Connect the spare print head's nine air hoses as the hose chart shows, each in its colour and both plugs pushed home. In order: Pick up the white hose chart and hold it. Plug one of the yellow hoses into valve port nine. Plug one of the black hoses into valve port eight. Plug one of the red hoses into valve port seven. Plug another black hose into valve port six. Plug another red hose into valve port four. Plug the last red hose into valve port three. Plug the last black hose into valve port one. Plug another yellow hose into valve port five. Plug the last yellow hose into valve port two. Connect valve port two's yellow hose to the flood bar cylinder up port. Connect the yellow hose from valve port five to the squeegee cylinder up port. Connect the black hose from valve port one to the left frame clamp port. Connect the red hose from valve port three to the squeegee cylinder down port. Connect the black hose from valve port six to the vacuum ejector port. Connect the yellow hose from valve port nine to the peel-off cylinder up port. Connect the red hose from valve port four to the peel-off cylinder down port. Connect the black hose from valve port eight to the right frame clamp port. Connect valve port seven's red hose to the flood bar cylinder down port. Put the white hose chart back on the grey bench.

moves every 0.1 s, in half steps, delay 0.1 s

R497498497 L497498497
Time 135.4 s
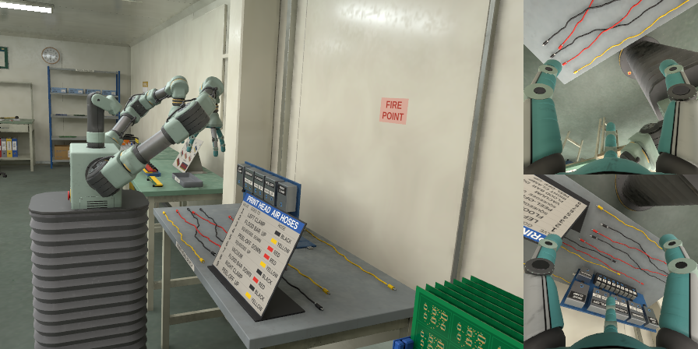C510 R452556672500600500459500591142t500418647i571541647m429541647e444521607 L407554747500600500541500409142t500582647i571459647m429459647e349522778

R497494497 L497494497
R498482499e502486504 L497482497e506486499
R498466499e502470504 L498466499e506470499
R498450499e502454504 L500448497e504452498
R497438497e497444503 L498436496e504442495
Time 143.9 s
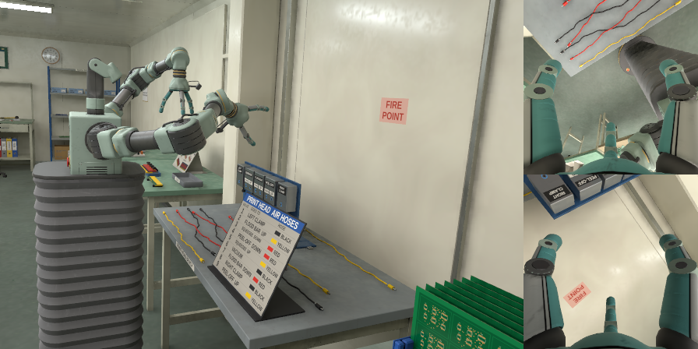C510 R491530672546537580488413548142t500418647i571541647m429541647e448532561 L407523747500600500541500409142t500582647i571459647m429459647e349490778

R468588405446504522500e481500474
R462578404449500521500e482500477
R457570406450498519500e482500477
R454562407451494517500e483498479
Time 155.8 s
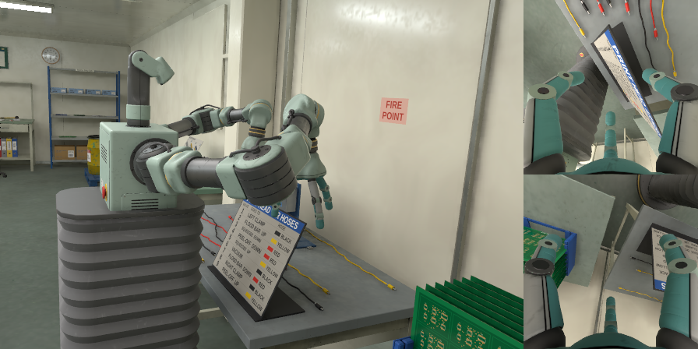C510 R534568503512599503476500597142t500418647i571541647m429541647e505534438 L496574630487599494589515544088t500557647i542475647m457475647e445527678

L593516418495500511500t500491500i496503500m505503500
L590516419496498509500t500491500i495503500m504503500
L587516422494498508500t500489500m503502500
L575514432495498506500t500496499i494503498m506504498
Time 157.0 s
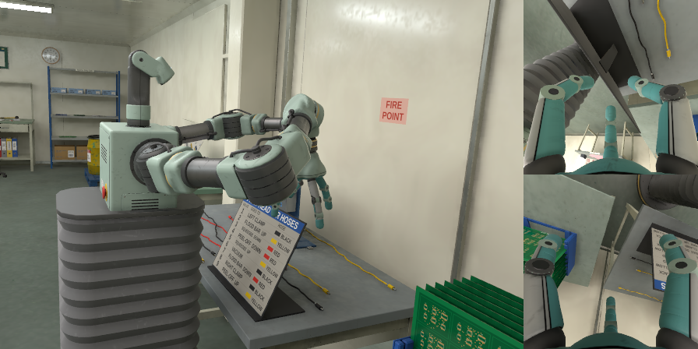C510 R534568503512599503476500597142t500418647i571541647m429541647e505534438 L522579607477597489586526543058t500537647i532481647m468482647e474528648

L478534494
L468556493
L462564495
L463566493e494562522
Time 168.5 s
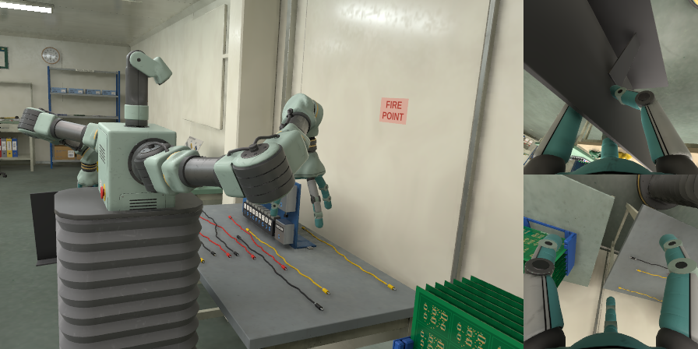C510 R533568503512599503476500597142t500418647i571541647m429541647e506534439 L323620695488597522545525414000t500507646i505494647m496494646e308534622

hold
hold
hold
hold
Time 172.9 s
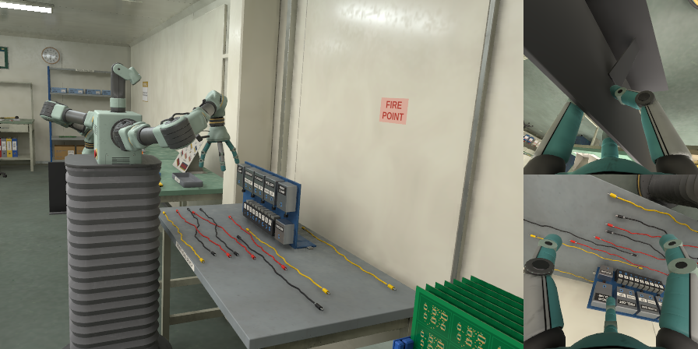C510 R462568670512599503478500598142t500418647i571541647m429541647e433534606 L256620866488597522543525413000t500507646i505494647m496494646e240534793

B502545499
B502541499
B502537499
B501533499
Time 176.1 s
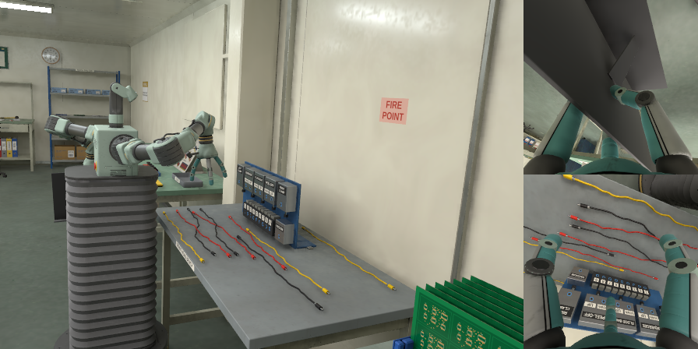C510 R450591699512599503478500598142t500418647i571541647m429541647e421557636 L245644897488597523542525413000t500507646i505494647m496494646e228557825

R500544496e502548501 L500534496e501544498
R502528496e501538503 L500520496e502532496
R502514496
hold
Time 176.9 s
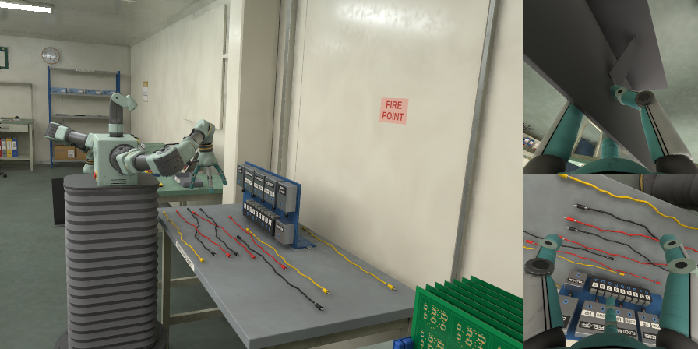C510 R450597699512599503478500598142t500418647i571541647m429541647e421564636 L245650897488597523542526413000t500507646i505494647m496494646e228563824

R506508505500490500500t500503500i497498500m503498500
R515514516497478501500t500512500i490494500m510494500
R523522526495466502500t500512500i490494500m510494500
R528526530493460501500t500510499i491495499m509495499
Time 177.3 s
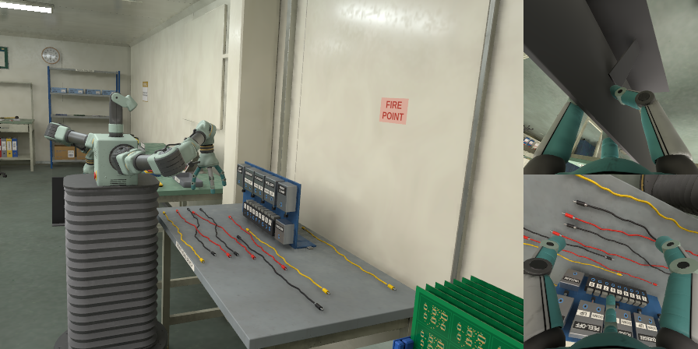C510 R451599701511599503471501596131t500426647i564537647m436537647e422564637 L245650897488597523543525413000t500507646i505494647m496494646e228563824

R530530535494458499500t500506500i491495500m509495500
R532530536494456499500t500505500i490494500m510494500
R530530535494456499500t500505500i490494500m510494500
R531528534495454498500t500506500i490494500m510494500
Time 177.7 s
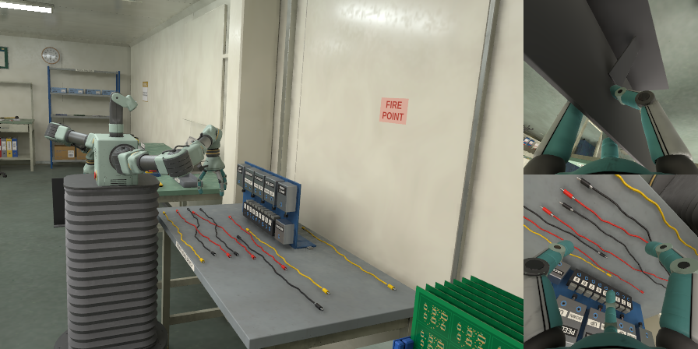C510 R457604708510599501448505585108t500435647i552530647m448530647e428565643 L245650897488597522542525413000t500507646i505494647m496494646e228563824

R531528534495456498500t500508500i490494500m510494500
R531528534495456498500t500508500i490494499m510494499
R530530535493456497500t500509500i490494495m510494495
R528530535494456495500t500509500i489494491m511494491
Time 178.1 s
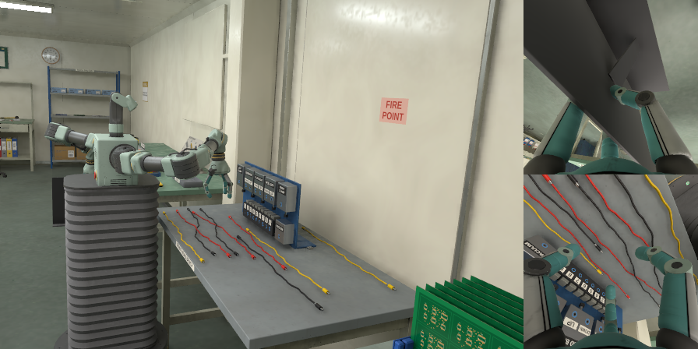C510 R462609714511599500427508568083t500444647i540523646m460523646e434568649 L245650897488597523543525413000t500507646i505494647m496494646e228563824

R528530535495456496500t500509500i488493488m512493488
R529528533495456496500t500511496i490494491m510494491
R531528534495456496500t500512491i491495494m509495494
R531528534496456494500t500512488i498499498m502499498
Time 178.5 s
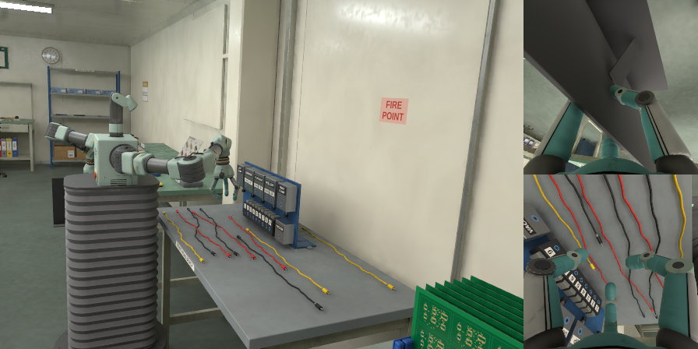C510 R468615722514599500411512543049t500460643i525514633m475514633e439574657 L245650897488597523543525413000t500507646i505494647m496494646e228563824

R530528535496456494500t500512490i497498499m503498499
R528528535496456494500t500509494i498499500m502499500
R528530535496456494500t500507498
R531528534497456492500t500498503i496498498m504498498
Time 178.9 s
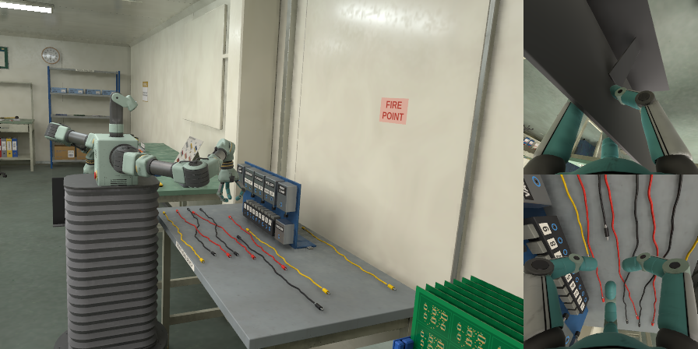C510 R473620729516599501403516518036t500473633i522513633m478513633e443580663 L245650897488597522543525413000t500507646i505494647m496494646e228563824

R531530534497456492500t500505499i485492491m515492491
R531528534497456492500t500499499i500500501m500500501e511548538
R529528533497456492500t500503498
R528528535499456493500i508504504m492504504
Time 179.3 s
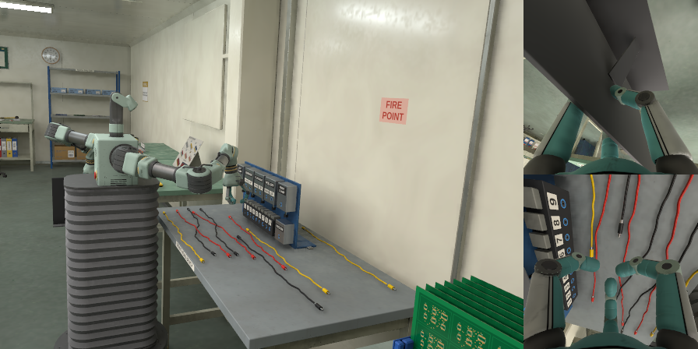C510 R479625735520598504402520491029t500473633i518510631m482510631e445588669 L245650897488597522543525413000t500507646i505494647m496494646e228563824

R529530533499456493500
R529528533499458493500
R526526529499462493500
R522520525501468494500
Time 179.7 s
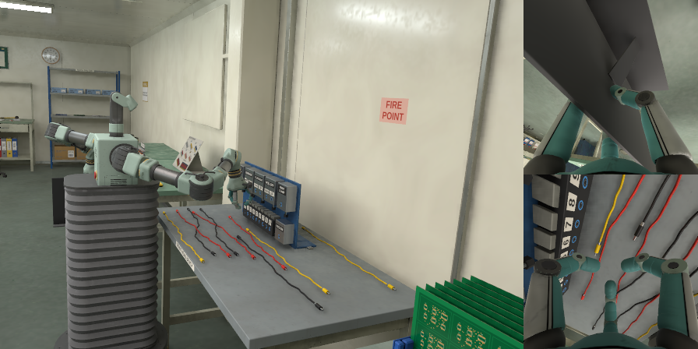C510 R484630742522597508409523467034t500475632i522512632m478512632e445595675 L245650897488597523543525413000t500507646i505494647m496494646e228563824

R513514515502478495500
hold
R503500499501496498500
hold
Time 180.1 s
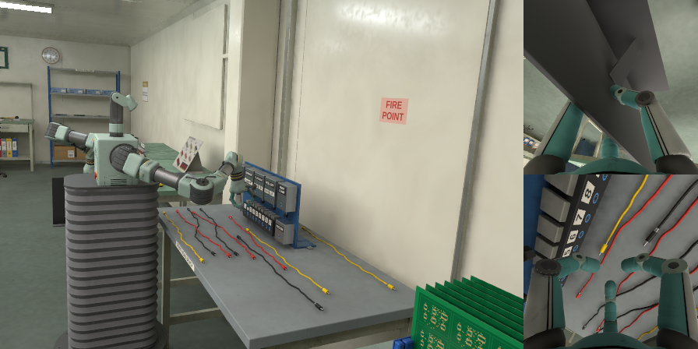C510 R486632744523597511413525459034t500475632i522512632m478512632e445598677 L245650897488597522543525413000t500507646i505494647m496494646e228563824

hold
hold
hold
hold
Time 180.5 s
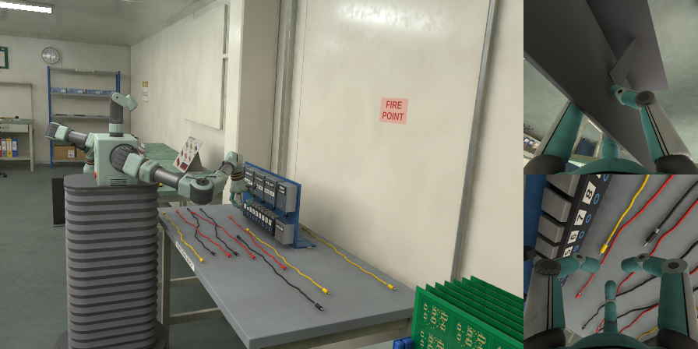C510 R486632744523597510413525458034t500475632i522512632m478512632e445598677 L245650897488597523543525413000t500507646i505494647m496494646e228563824

R499496493
hold
hold
hold
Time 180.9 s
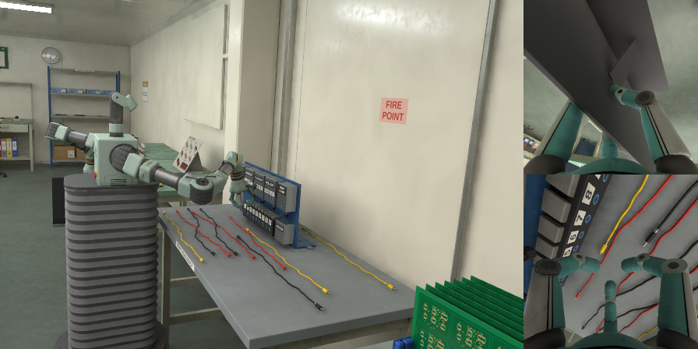C510 R486632744523597510413526458034t500475632i522512632m478512632e445598677 L245650897488597523543525413000t500507646i505494647m496494646e228563824

R495516511498500505500
R492536527494502513500
R489564550491502520500
R486582564489502526500 L501490498
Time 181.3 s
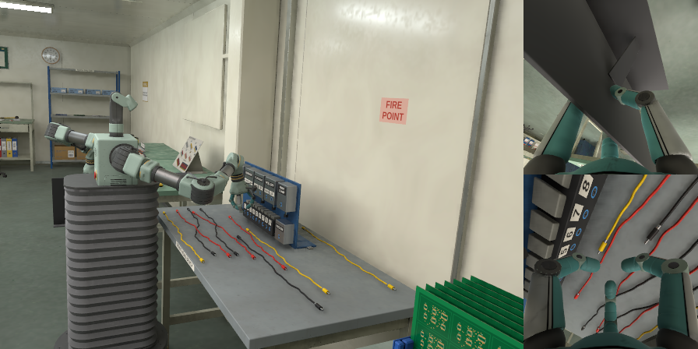C510 R485636746519598508411521458034t500475632i522512632m478512632e446599679 L245650897488597523543525413000t500507646i505494647m496494646e228563824

R484596570487500529500e505540601
R484598565488500527500e497546599
R487590543492502518500
R493576521496502509500
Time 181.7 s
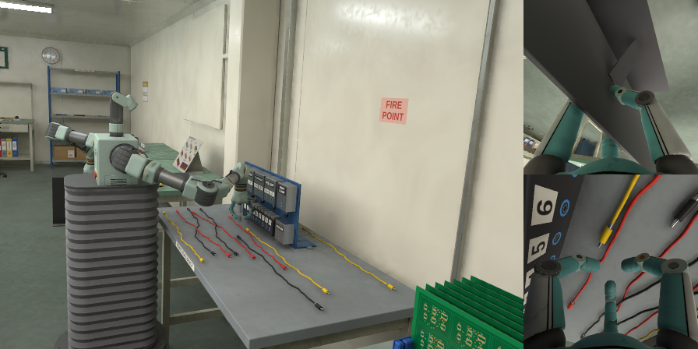C510 R482652758502600501409503458034t500475632i522512632m478512632e447605695 L245650897488597522542525413000t500507646i505494647m496494646e228563824

R496556505
R495540498
R484522491
R472510485
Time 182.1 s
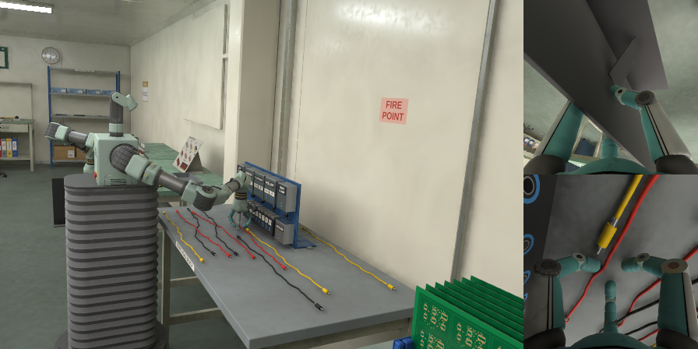C510 R481662760500600500409500459034t500475632i522512632m478512632e445611700 L245650897488597523543526413000t500507646i505494647m496494646e228563824

R463502479
R460498477
R465490480
R472478483
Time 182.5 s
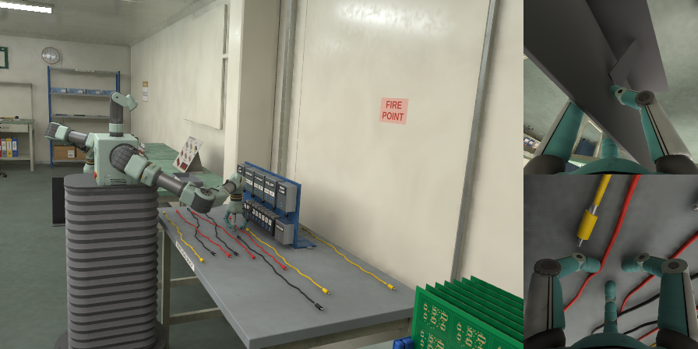C510 R475663757501600500409500459034t500475632i522512632m478512632e444612694 L245650897488597523543525413000t500507646i505494647m496494646e228563824

R489456486
R505436485503500497500
R526418472508500488500
R539406458511498481500
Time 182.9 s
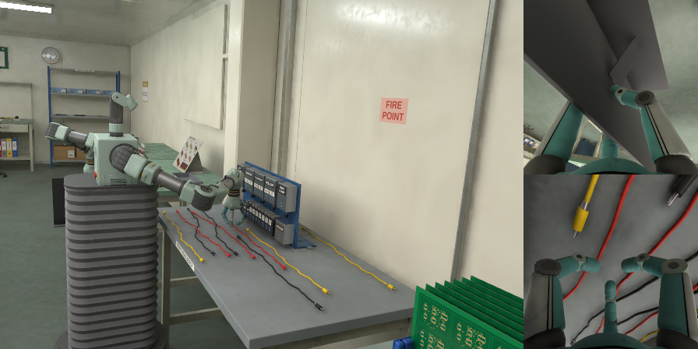C510 R474655755502600501409502459034t500475632i522512632m478512632e445609691 L245650897488597522542525413000t500507646i505494647m496494646e228563824

R549400445511500474500
R550400442512500473500e496468441
R545414450511500474500
R533432460509500480500
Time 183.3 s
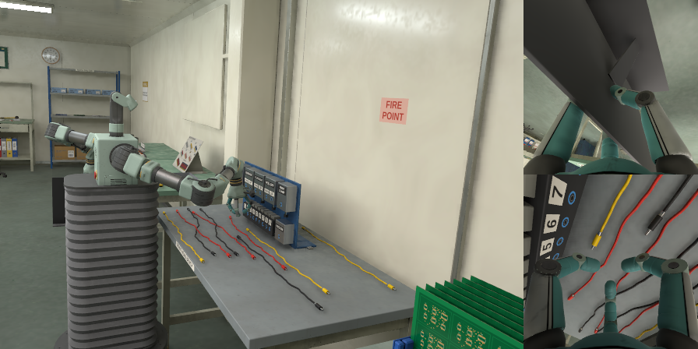C510 R483637746518598509411520459034t500475632i522512632m478512632e445600679 L245650897488597523543526413000t500507646i505494647m496494646e228563824

R520460474
R510480487502500495500
hold
hold
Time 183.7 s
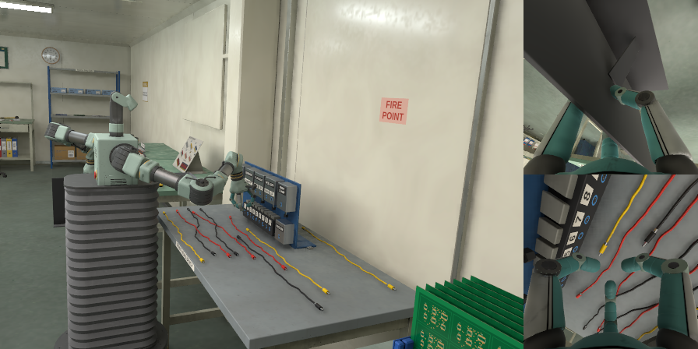C510 R486632743523597511412526460034t500475632i522512632m478512632e445599677 L245650897488597522543525413000t500507646i505494647m496494646e228563824

hold
R497500492503500493500
R496504489507500484500
R493508486512500473500
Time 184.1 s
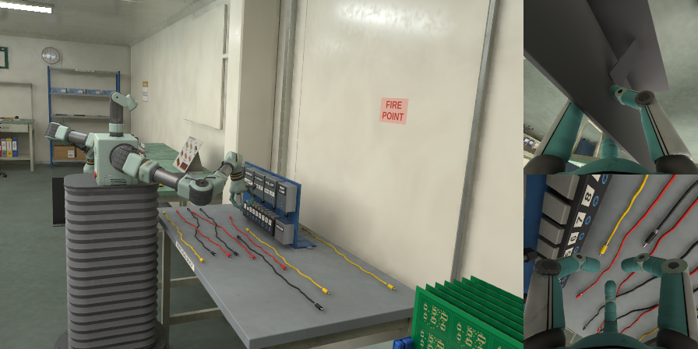C510 R486632743527596512413530460034t500475632i522512632m478512632e444600675 L245650897488597522543525413000t500507646i505494647m496494646e228563824

R491510485517500466500
R490510482520500461500
R490512482521500459500
R490512482520500456500
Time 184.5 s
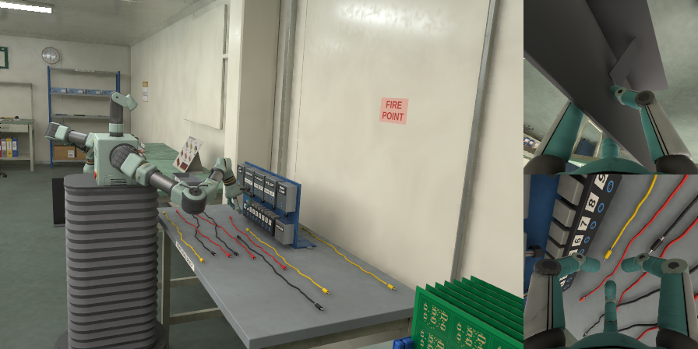C510 R485634741547586522422552464034t500475632i522512632m478512632e437609666 L245650897488597523543525413000t500507646i505494647m496494646e228563824

R492512483519500458500
R491510485519500458500
R492510483518500460500e440550453
R491508487518500464500
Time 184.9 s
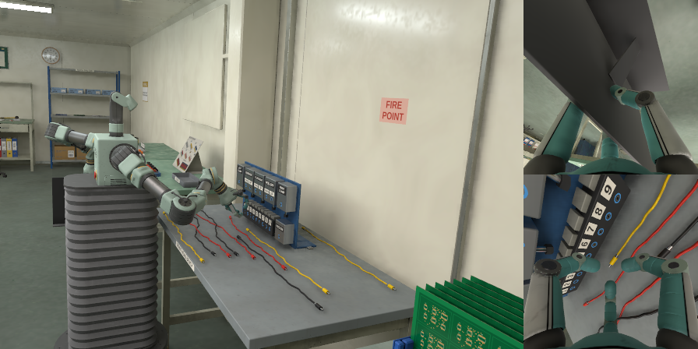C510 R485636739564571529435570470034t500475632i522512632m478512632e430615659 L245650897488597522543525413000t500507646i505494647m496494646e228563824

R492506488513500471500
R495502491508500482500
hold
hold
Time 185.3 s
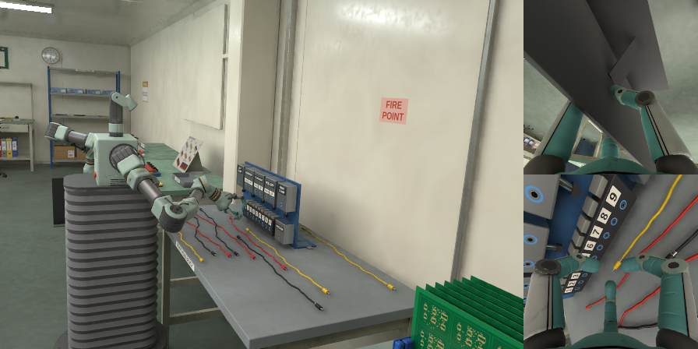C510 R484636738574558534447581476034t500475632i522512632m478512632e422621653 L245650897488597523543525413000t500507646i505494647m496494646e228563824

R502500496
hold
hold
Rt500503502i499500502m501500502
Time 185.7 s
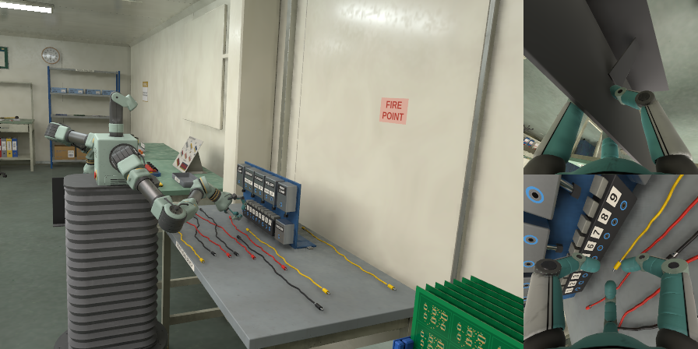C510 R484637738574558534448582476034t500475632i522512632m478512632e421621653 L245650897488597523543525413000t500507646i505494647m496494646e228563824

Rt500516507i499501510m500500510
Rt500534507i493500518m505497518
Rt500546499i491499518m506496519
Rt500543490i492499512
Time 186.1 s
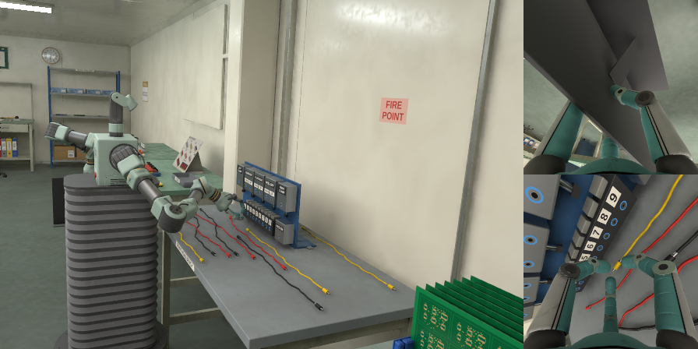C510 R484637738574558534448582476018t500499641i521514647m478512648e421621653 L245650897488597523542525413000t500507646i505494647m496494646e228563824

Rt500524491i494498504m506496504
Rt500510494i495498501
Rt500501499i496498499m503498499 Li461527449m537526452
Rt500496502i490493490m507496491 Li462527449m536526452
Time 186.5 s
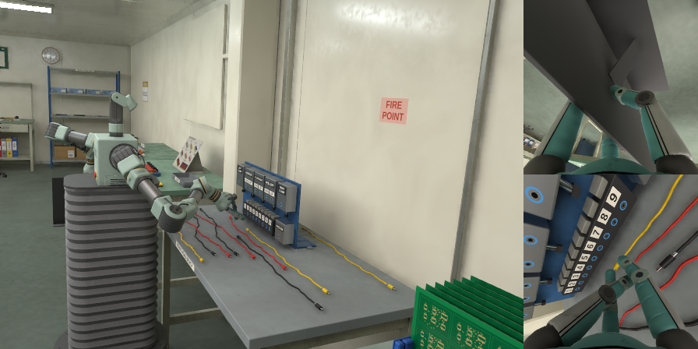C510 R484637738574558534448582476028t500531632i513512655m484508655e421621653 L245650897488597523543525413000t500507646i505494647m496494646e228563824

Rt500482511i498495475m504498476 Li463527449m535526452
Rt500475513i503498460m498502461
Rt500479510i511503464m493505466 Li464526449m534526452
Ri507505475 Li465526450m533525453
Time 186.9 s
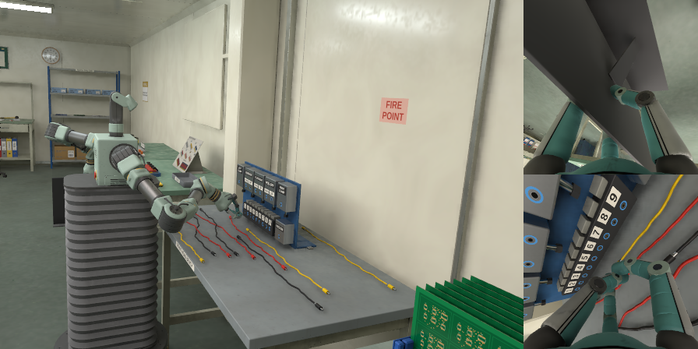C510 R484637738574558534448582476016t500520637i513505627m487505627e421621653 L245650897488597522543525413000t500507647i505494647m496494646e228563824

Rt500490505i501503487m499503488 Lm532525453
Rt500493503i502502497m498502495 Li466526451
Rt500495502 Li467526451m531525454
R508508501 Li466526452m532526455
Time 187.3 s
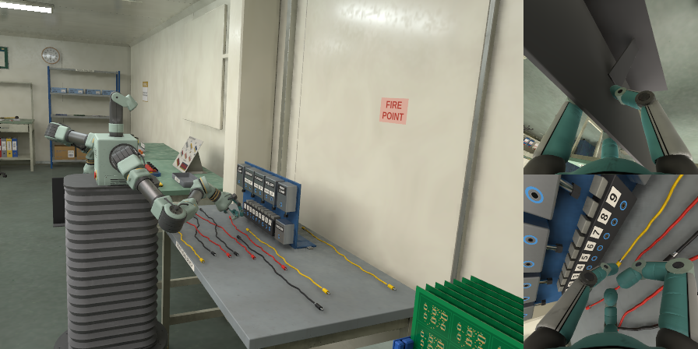C510 R484637738574558534448582476010t500503646i516509608m484509609e421621653 L245650897488597522543525413000t500507646i505494645m496494644e228563824

R523522508t500498500 Li465526453m533525456
R541540516 Li464526453m534525456
R556554523 Li463526453m535525456
R563562526
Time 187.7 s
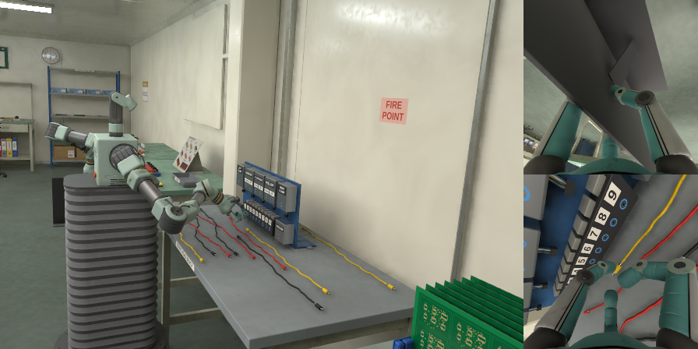C510 R488641740574558534447582476009t500500647i517509609m484510609e422623655 L245650897488597522543525413000t500507646i505494645m496494644e228563824

R563564526 Li462526453m536526456
R550560520
R532558512
R515548505 Li461527453m537526456
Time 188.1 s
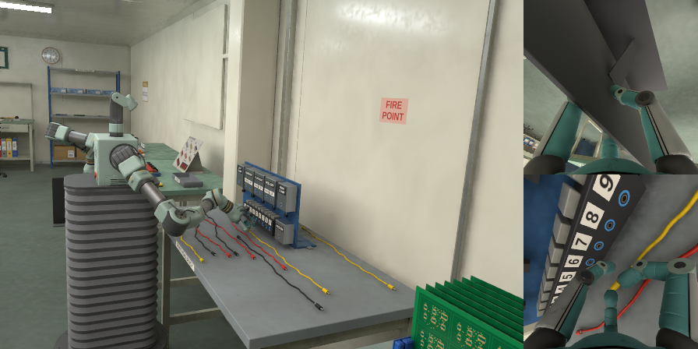C510 R499652745574558534447581476010t500500647i517509609m484510609e423628662 L245650897488597522542525413000t500506646i505494645m496493644e228563824

R503540499
R489526491498500504500 Li461527452m537526455
R474512484496498509500e492500490 Li460527451m538526454
R472492483494500513500
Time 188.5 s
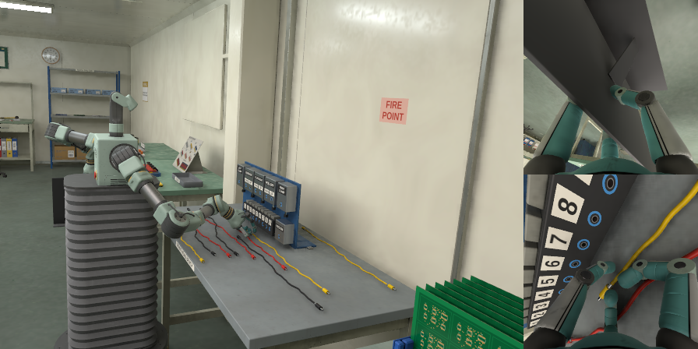C510 R499659745573559534447581475010t500500647i517509609m484510609e422631664 L245650897488597522543525413000t500507646i505494646m496494645e228563824

R484472491497500512500
R489454495496500514500
R478438495494498519500
R459426488490496528500
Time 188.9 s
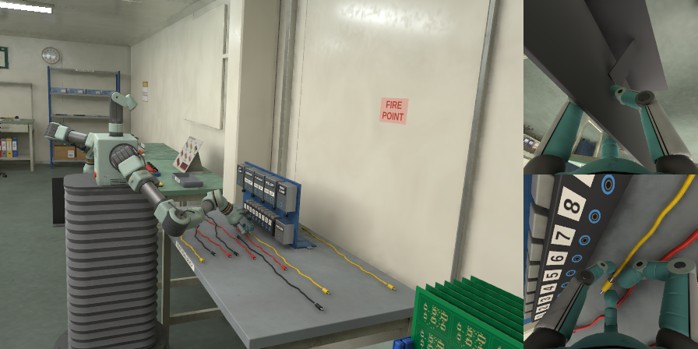C510 R495655743569565532441576473010t500500647i517510609m484510609e423628662 L245650897488597522543525413000t500507646i505494646m496494645e228563824

R441418484488496536500
R430416480486496540500
R427418478486496542500
R432426480486496540500
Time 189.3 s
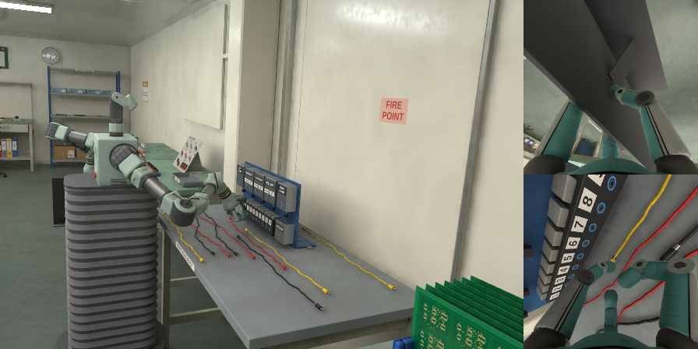C510 R485642741553580528428560467010t500500647i517510609m484510609e430617661 L245650897488597522543525413000t500507646i505494646m496494645e228563824

R445438482489496534500
R462456487493498525500
R478476490
hold
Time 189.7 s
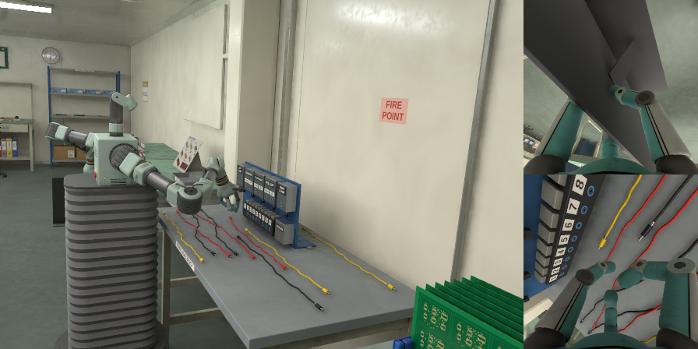C510 R476632739538589524419544462010t500500647i517510609m484510609e436605661 L245650897488597522543525413000t500507646i505494646m496494645e228563824

hold
hold
hold
Rt500496502i501500504m499500504
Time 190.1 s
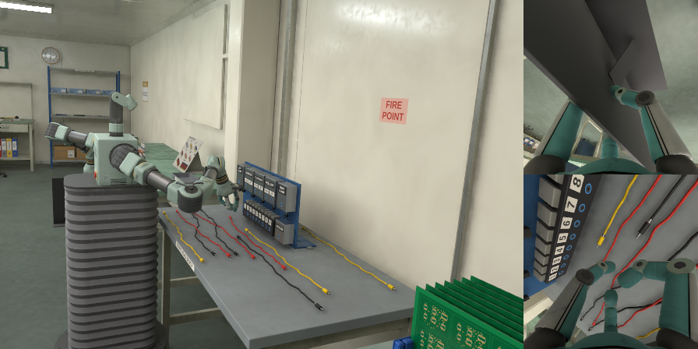C510 R475632739536590524418543462010t500500647i517510609m484510609e437603661 L245650897488597522543525413000t500507646i505494646m496494645e228563824

Rt500479507i508505521m492505521
Rt500448507i529517536m471516536
Rt500431499i543525532m457525532
Rt500447495i545526516m455526516
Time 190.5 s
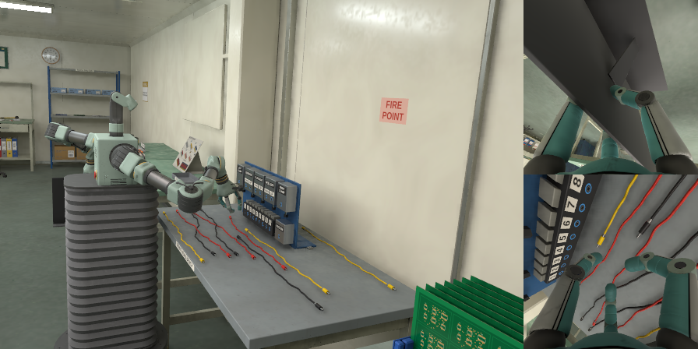C510 R475632739536590524418543462059t500464655i533519639m467519639e437603661 L245650897488597522543525413000t500507646i505494646m496494645e228563824

hold
Rt500486496 Li461527451m537526454
Rt500492497i504502499m496502499
Li462527451m536526454
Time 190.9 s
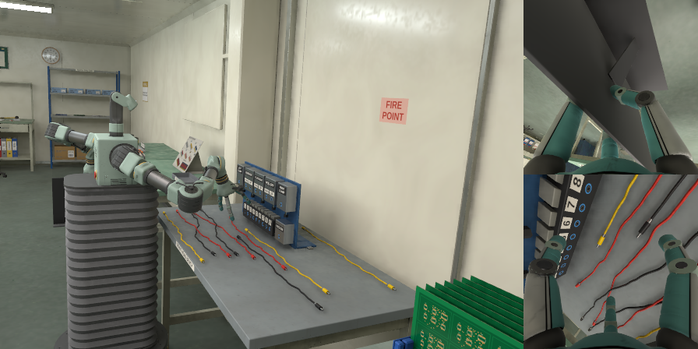C510 R475632739536590524418543462142t500421648i570541647m430541647e437603661 L245650897488597522543525413000t500507646i505494646m496494645e228563824

R503498497498500504500t500507499i493496500m507496500
R511498500496498509500t500512500i490494500m510494500
R519498506494498517500t500511500i490494500m510494500 Li461526451m537526454
R526498510493498525500t500508499i491495499m509495499
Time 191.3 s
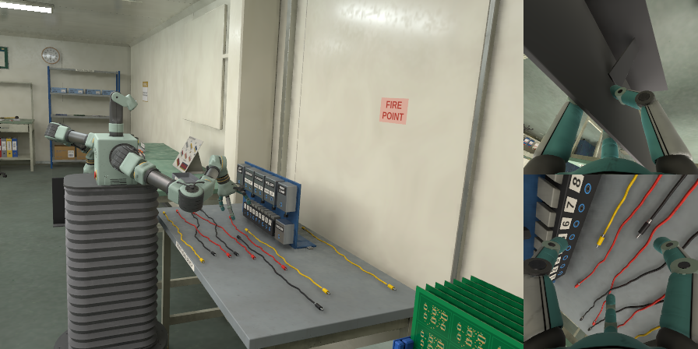C510 R477632739532592522416538461125t500429647i561535647m439535647e438602663 L245650897488597522543525413000t500507646i505494646m496494645e228563824

R532496512491498531500t500506500i491495500m509495500
R535496514489498534500t500505500i490495500m510495500
R535496514488498536500t500506500i490494500m510494500 Li460527451m538526454
R536496512489500534500t500507500i490494500m510494500
